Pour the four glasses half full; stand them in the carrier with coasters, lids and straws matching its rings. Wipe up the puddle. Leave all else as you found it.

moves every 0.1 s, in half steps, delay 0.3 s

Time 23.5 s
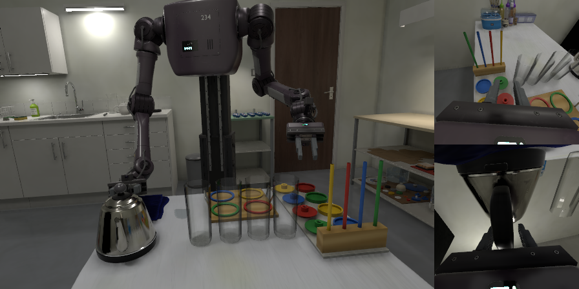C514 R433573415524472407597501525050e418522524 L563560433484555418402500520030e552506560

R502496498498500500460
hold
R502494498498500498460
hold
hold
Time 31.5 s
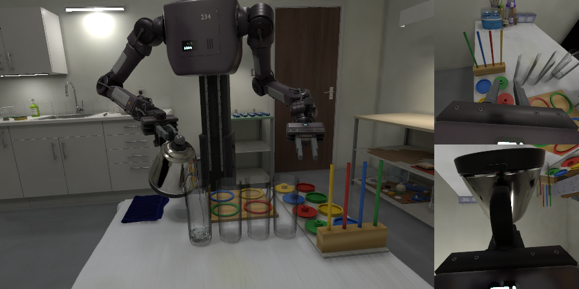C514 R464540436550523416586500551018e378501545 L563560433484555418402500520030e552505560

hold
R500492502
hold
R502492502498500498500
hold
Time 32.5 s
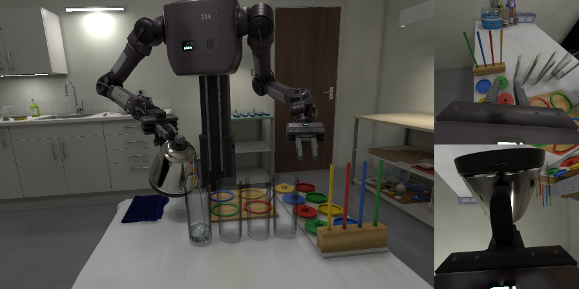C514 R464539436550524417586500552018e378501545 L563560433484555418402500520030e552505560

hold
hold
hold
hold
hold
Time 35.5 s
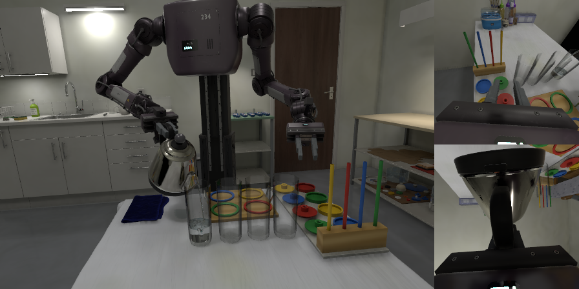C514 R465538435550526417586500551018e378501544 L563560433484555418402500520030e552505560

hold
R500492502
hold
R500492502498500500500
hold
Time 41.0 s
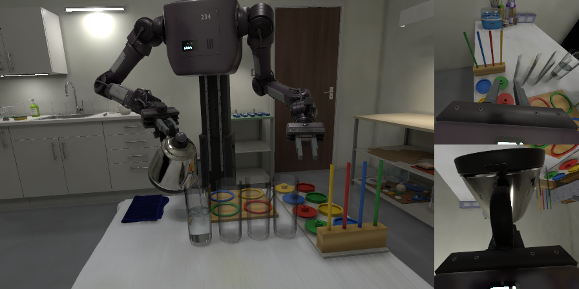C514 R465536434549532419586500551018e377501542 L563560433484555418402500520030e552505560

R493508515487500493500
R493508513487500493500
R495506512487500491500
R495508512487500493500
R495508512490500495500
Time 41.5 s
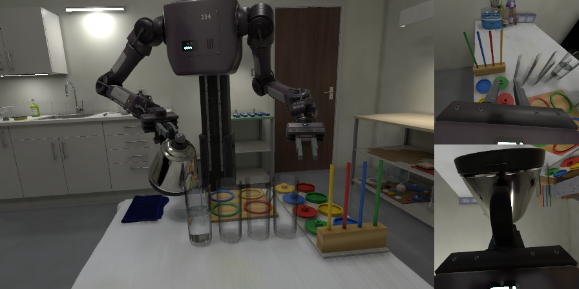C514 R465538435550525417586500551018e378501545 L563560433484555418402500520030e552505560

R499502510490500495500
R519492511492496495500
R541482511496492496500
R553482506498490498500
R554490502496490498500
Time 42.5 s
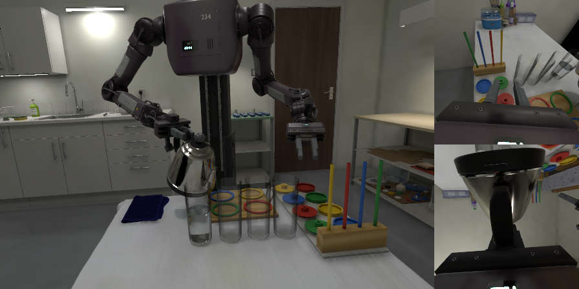C514 R478541438559514420581500559018e384506543 L563560433484555418402500520030e552505560

hold
hold
hold
hold
hold
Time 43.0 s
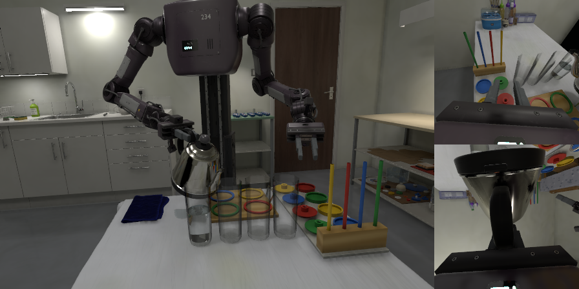C514 R480542438559514421580500560018e386508542 L563560433484555418402500520030e552505560

hold
hold
hold
hold
hold
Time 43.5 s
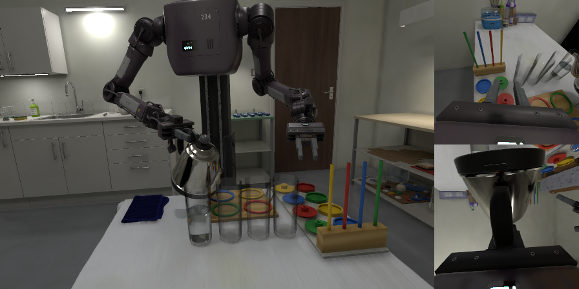C514 R480542438559514421580500560018e386508542 L563560433484555418402500520030e552505560

hold
hold
R504486500502500502500
R506480496506500506500
R507476491506500506500
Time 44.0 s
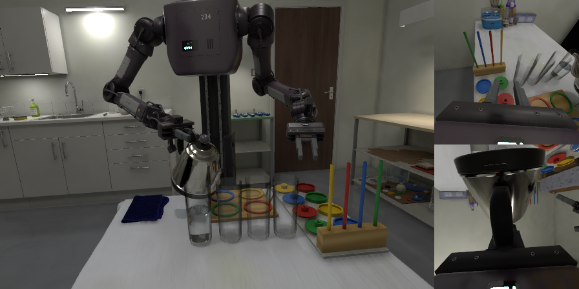C514 R480542438559514421580500560018e386508542 L563560433484555418402500520030e552505560

R507478491506500504500
R508478495506500504500
R506482496504500504500
R504484498502500502500
R502486500500500502500
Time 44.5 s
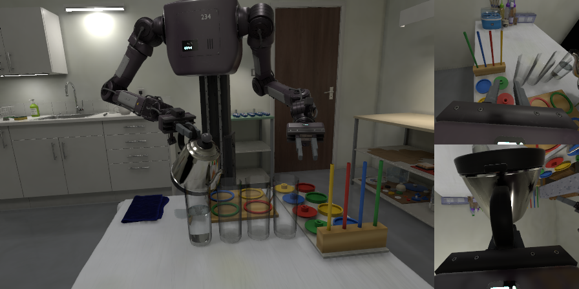C514 R481539436558526423580500560018e385508540 L563560433484555418402500520030e552505560

R502486500500500502500
R502488498500500500500
R502490500
R500492502500500500500
hold
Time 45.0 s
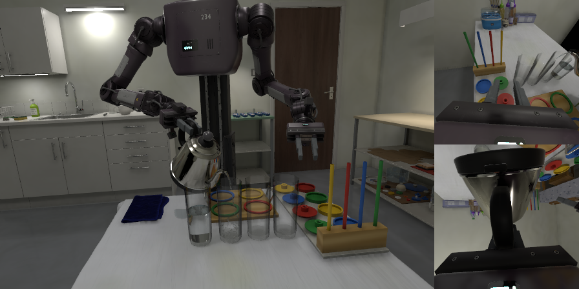C514 R482536435557531424580500560018e385508537 L563560433484555418402500520030e552505560

R500492502
R500492502
R500492502500500500500
hold
hold
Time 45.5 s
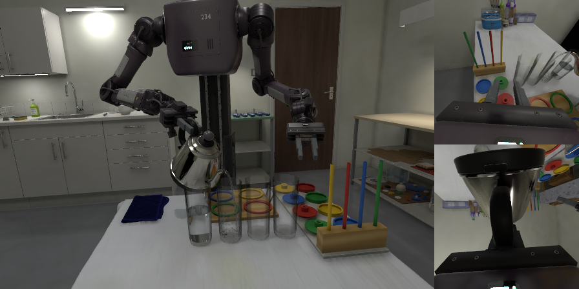C514 R483536434557532424580500560018e385508536 L563560433484555418402500520030e552505560

hold
R500492504
hold
hold
R500492502
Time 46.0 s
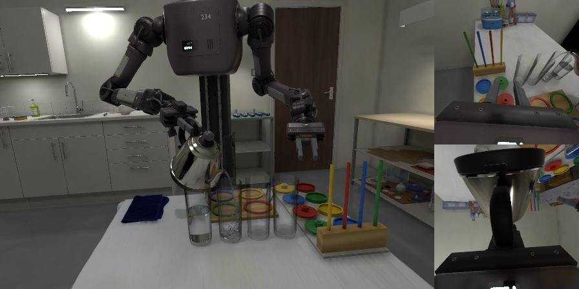C514 R483536434556534425580500560018e385508536 L563560433484555418402500520030e552505560

hold
hold
R500492504500500500500
hold
R500492502
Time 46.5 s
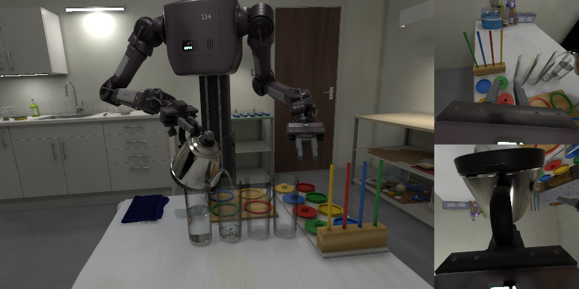C514 R483536434556534425580500560018e385508536 L563560433484555418402500520030e552505560

hold
hold
hold
hold
hold
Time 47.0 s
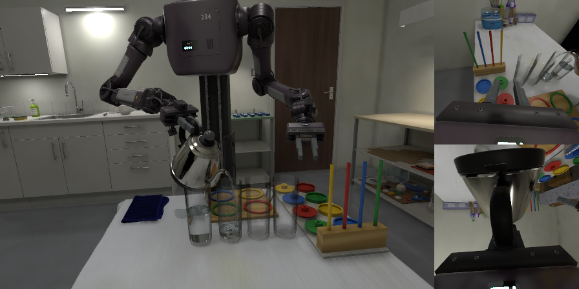C514 R483536434556535425580500560018e385508535 L563560433484555418402500520030e552505560

hold
hold
R500492502498500500500
hold
hold
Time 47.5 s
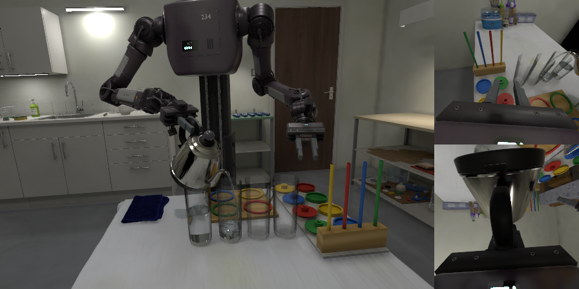C514 R483536434556535425580500560018e385508535 L563560433484555418402500520030e552505560

hold
R498494504500500498500
hold
R500492502
R500492502498500500500
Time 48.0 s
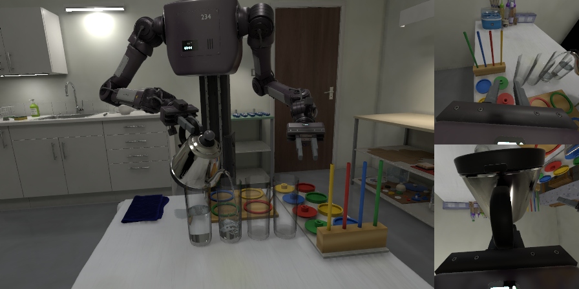C514 R483535433556535425580500560018e385508535 L563560433484555418402500520030e552505560

hold
hold
hold
hold
R500492502
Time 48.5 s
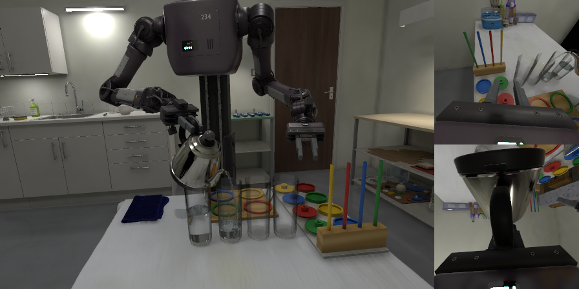C514 R483535433556536425580500560018e385508535 L563560433484555418402500520030e552505560

hold
hold
R498494504
hold
hold
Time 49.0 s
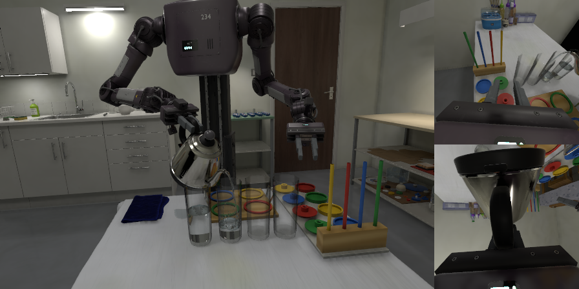C514 R483535433556536425580500560018e385508534 L563560433484555418402500520030e552505560

hold
hold
hold
hold
hold
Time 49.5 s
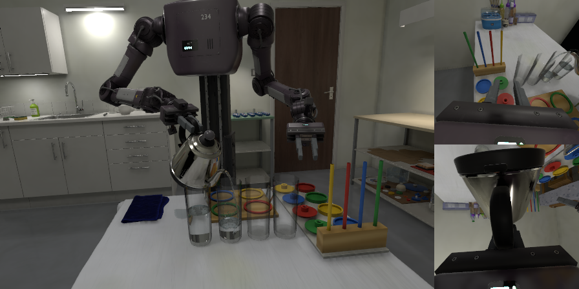C514 R483535433556536425580500560018e385508535 L563560433484555418402500520030e552505560

R500492502
R500492502500500500500
R500492502
hold
R500492502
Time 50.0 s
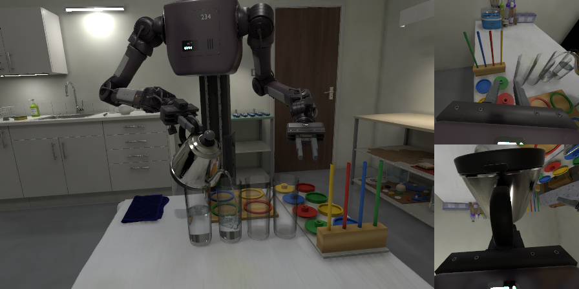C514 R483535433556536425580500560018e385508534 L563560433484555418402500520030e552505560

hold
R500492504
R500492504500500500500
hold
hold
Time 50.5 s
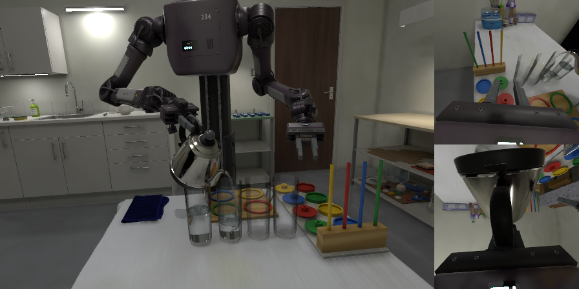C514 R483535433556537426580500560018e385508534 L563560433484555418402500520030e552505560

hold
R500494502
hold
hold
hold
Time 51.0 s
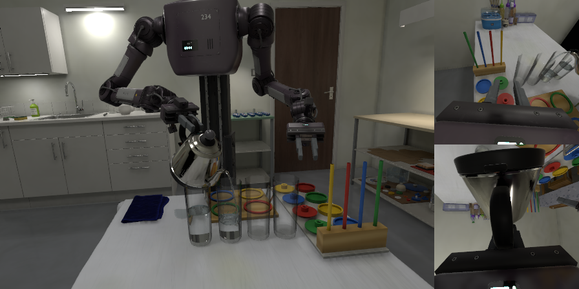C514 R484535433556538426580500560018e385508534 L563560433484555418402500520030e552505560

hold
hold
R498492502500500500500
hold
R500492502
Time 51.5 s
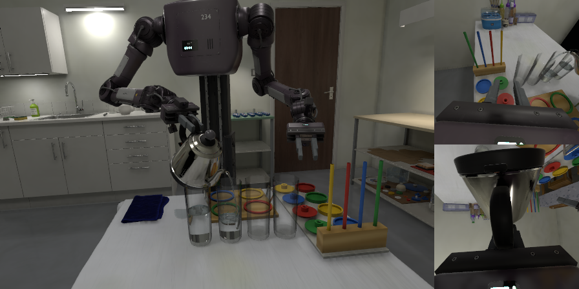C514 R484534433556538426580500560018e386508533 L563560433484555418402500520030e552505560

hold
hold
hold
hold
hold
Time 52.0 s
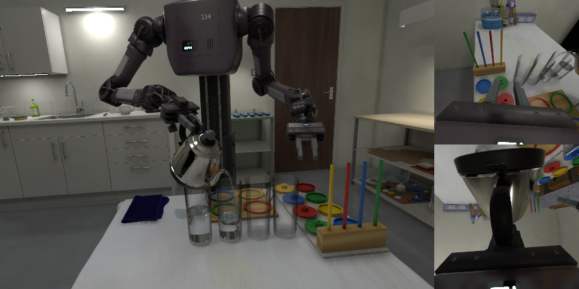C514 R484534432555538426580500560018e386508533 L563560433484555418402500520030e552505560

R500492502
R500492502500500500500
hold
hold
hold
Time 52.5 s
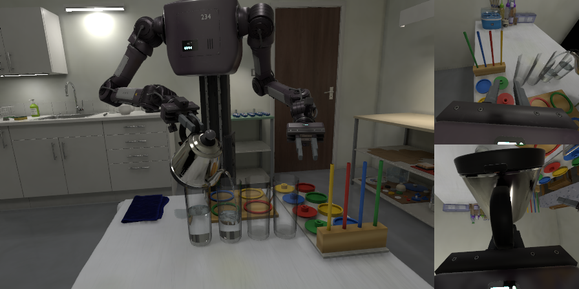C514 R484534432555539426580500560018e386508533 L563560433484555418402500520030e552505560

hold
hold
hold
R500492502
hold
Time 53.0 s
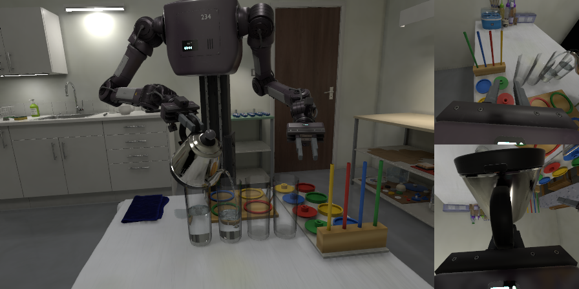C514 R484534432555539426580500560018e386508533 L563560433484555418402500520030e552505560

R500492502498500500500
hold
hold
hold
hold
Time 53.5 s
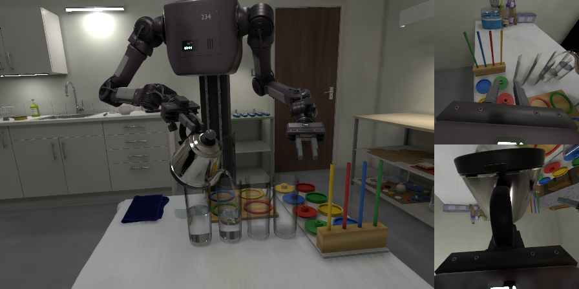C514 R484534432555540426580500560018e386508532 L563560433484555418402500520030e552505560

hold
hold
hold
hold
hold
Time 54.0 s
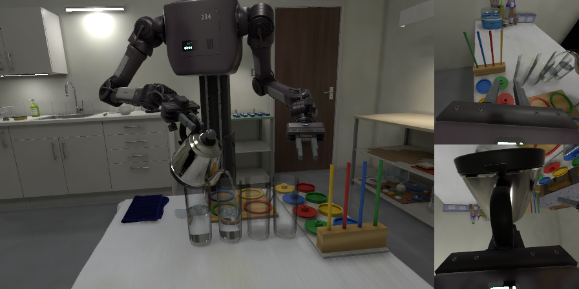C514 R484534432555539426580500560018e386508532 L563560433484555418402500520030e552505560

R498494504500500500500
R500494502
R500492502
hold
hold
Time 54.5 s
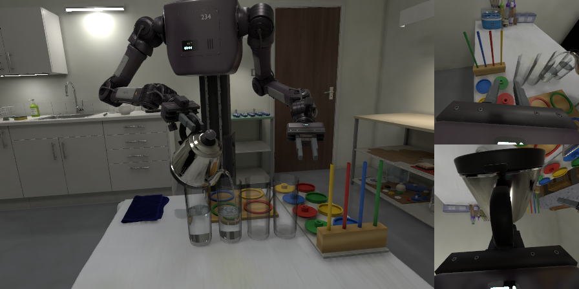C514 R484534432555540427580500560018e386508532 L563560433484555418402500520030e552505560

R500494502500500500500
R500492502
hold
hold
hold
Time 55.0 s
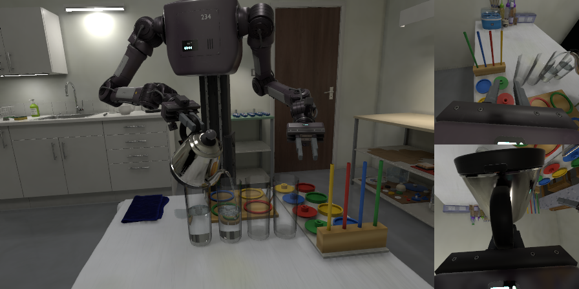C514 R484534432555541427580500560018e386508532 L563560433484555418402500520030e552505560

hold
R500494502500500500500
hold
hold
R497498508494500496500
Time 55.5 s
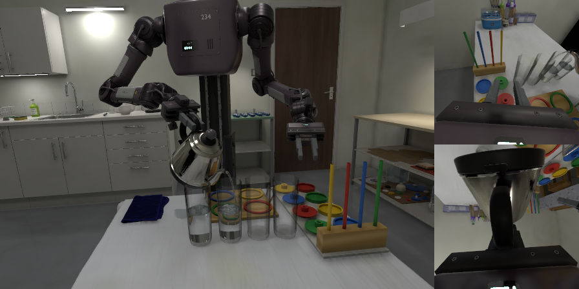C514 R484533432555541427580500560018e386508532 L563560433484555418402500520030e552505560

R493502513491500493500
R489508515489500491500
R489506515489500491500
R491508515489500493500
R493506513489500493500
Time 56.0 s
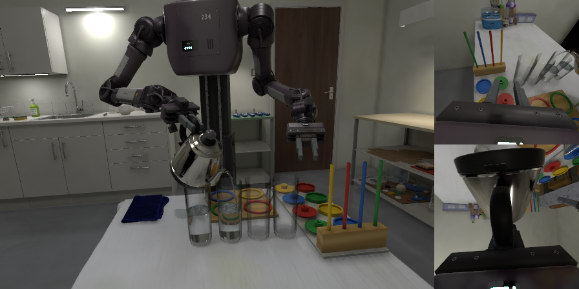C514 R484535433556536426580500560018e386508533 L563560433484555418402500520030e552505560

R493508513491500493500
R497504512492500495500
R517494511494496496500
R539482509498492498500
R548482505498490498500
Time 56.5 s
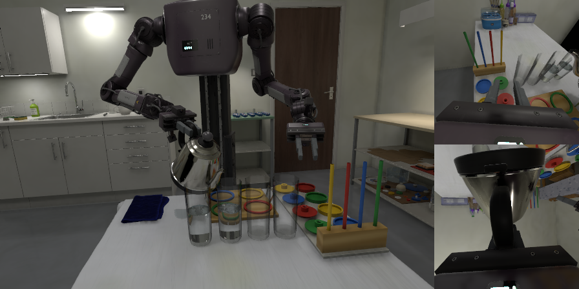C514 R482538436558526423580500560018e385508538 L563560433484555418402500520030e552505560

R550492501498490498500
R548502501498492498500
R542504499498494498500
R524502500498496498500e519512491
Re508506499
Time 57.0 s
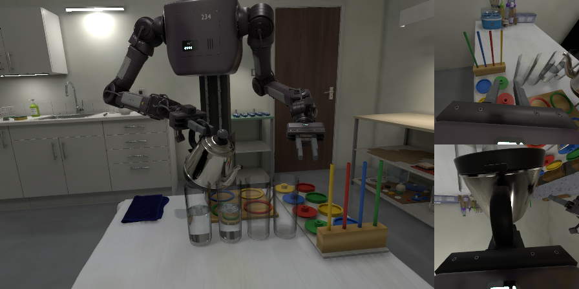C514 R493537436564525427575500566018e389511535 L563560433484555418402500520030e552505560

hold
hold
hold
R500494502
hold
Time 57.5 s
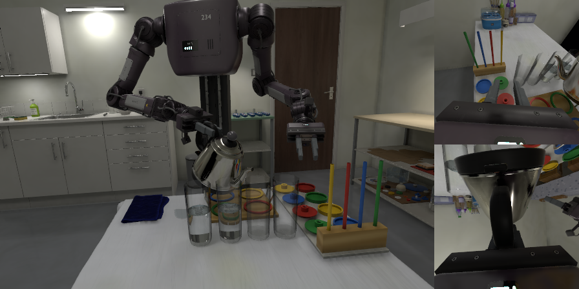C514 R497539436566525429574500568018e393513533 L563560433484555418402500520030e552505560

hold
hold
hold
hold
hold
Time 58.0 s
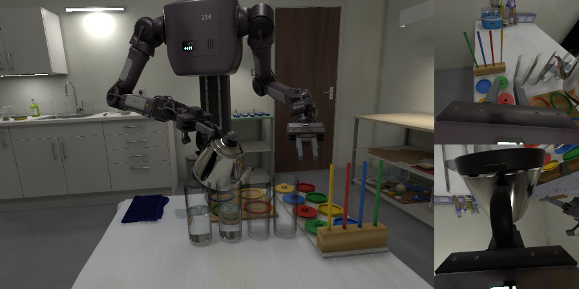C514 R497539435566525429574500568018e393513533 L563560433484555418402500520030e552505560

R502488500502500502500
R506482496506500506500
R508478493507498508500
R508480493507500508500
R508482493506500506500
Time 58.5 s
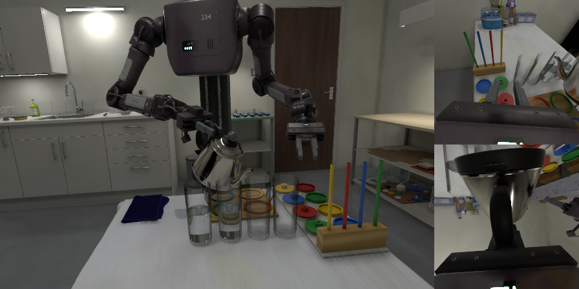C514 R498538435565528429574500568018e393513532 L563560433484555418402500520030e552505560

R508482495504500504500
R504486496502500504500
R502488498502500504500
R502490500502500502500
R502490500502500500500
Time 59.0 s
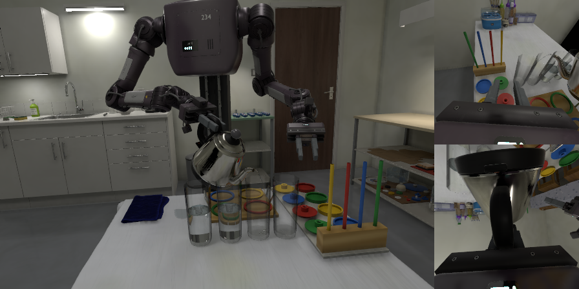C514 R500534433563539432573500568018e395514527 L563560433484555418402500520030e552505560

R500490502500500500500
R500490502
R500492502500500500500
hold
R498494502
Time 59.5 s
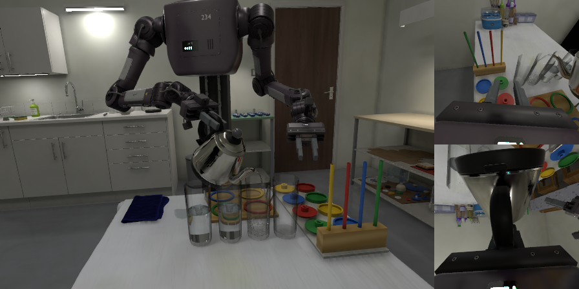C514 R501533432562542433573500568018e396514524 L563560433484555418402500520030e552505560

R500492502500500500500
hold
hold
R498494502498500500500
hold
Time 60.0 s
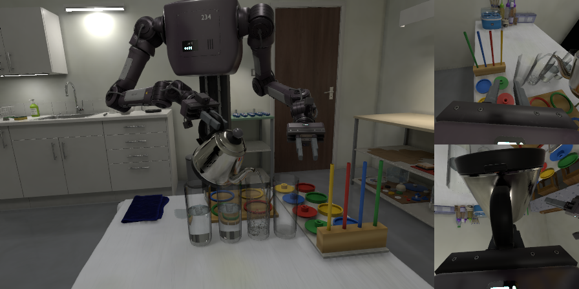C514 R501533431561543434573500568018e396514523 L563560433484555418402500520030e552505560

R498494504500500500500
R498494504
hold
hold
hold
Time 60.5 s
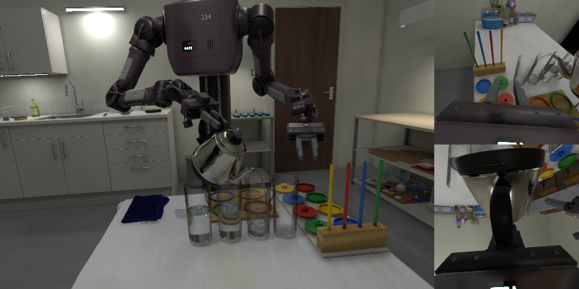C514 R501533431561544434573500568018e396514523 L563560433484555418402500520030e552505560

R498494502500500500500
hold
hold
R500494504
hold
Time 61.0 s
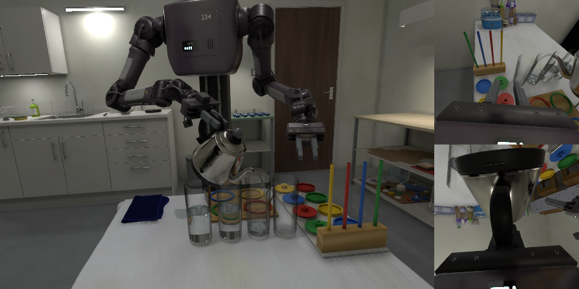C514 R501533431561545434573500568018e396514522 L563560433484555418402500520030e552505560

hold
R498492502500500500500
hold
hold
hold
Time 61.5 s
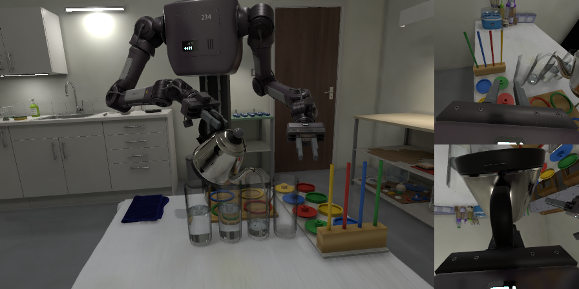C514 R502533431561545434573500568018e397514522 L563560433484555418402500520030e552505560

hold
R500494504
R500494504500500500500
hold
R498492502
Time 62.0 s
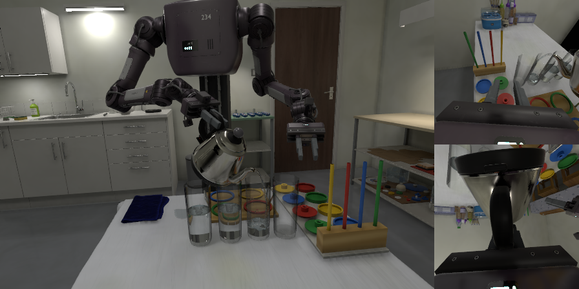C514 R502532431561545435573500568018e397514522 L563560433484555418402500520030e552505560

hold
hold
hold
R498494504500500500500
hold
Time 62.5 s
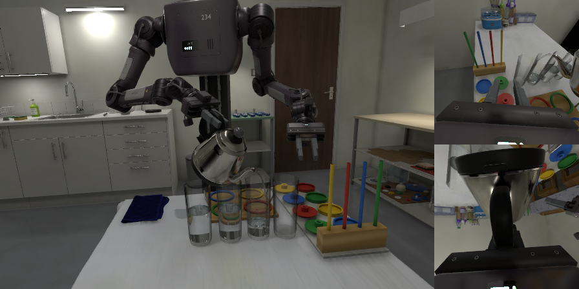C514 R502532431560546435573500568018e397514521 L563560433484555418402500520030e552505560

R498492502
hold
hold
hold
hold
